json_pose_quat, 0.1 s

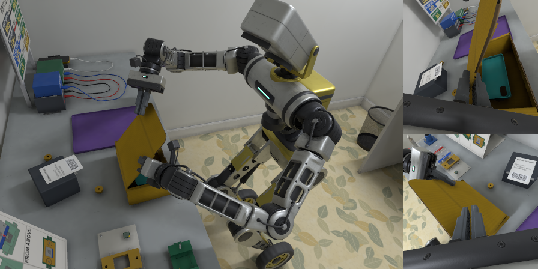R 515 -82 233, 42 57 -71, 80 -60 0, 5. L 543 56 148, 27 -88 -38, -76 5 -64, 7. Base. Camera 664 689 817, -33 -68 -66, -92 38 7
{"right": {"position": [0.515, -0.082, 0.233], "rotation": [0.172, -0.825, -0.415, -0.342], "gripper": 0.005}, "left": {"position": [0.543, 0.056, 0.148], "rotation": [0.139, 0.432, -0.710, 0.538], "gripper": 0.007}, "base": [0.000, 0.000, 0.000]}

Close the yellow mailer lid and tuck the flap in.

{"right": {"position": [0.498, -0.034, 0.227], "rotation": [0.150, -0.850, -0.381, -0.330], "gripper": 0.000}, "left": {"position": [0.538, 0.059, 0.139], "rotation": [0.108, 0.407, -0.715, 0.559], "gripper": 0.000}}
